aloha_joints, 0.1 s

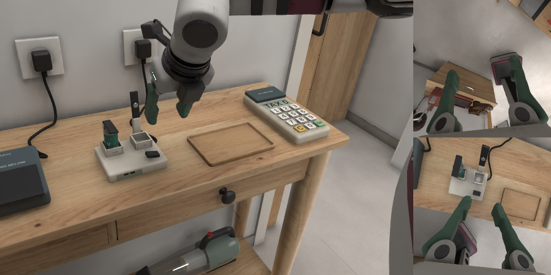R joints -12 70 104 -136 68 -119, 349 -489 144, 33 -34 -88, -71 -71 0, 43. L joints 50 4 46 9 -94 10, 562 212 103, 0 0 -100, 0 -100 0, 100. Torso joints 849. Camera 156 29 454, 19 -81 -55, -96 -27 7
[0.878, 0.074, 0.801, 0.152, -1.640, 0.183, 1.00, -0.210, 1.227, 1.820, -2.378, 1.193, -2.078, 0.43, 0.849]

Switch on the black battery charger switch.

[0.876, 0.074, 0.806, 0.151, -1.642, 0.184, 1.00, -0.231, 1.273, 1.854, -2.344, 1.185, -2.037, 0.79, 0.849]
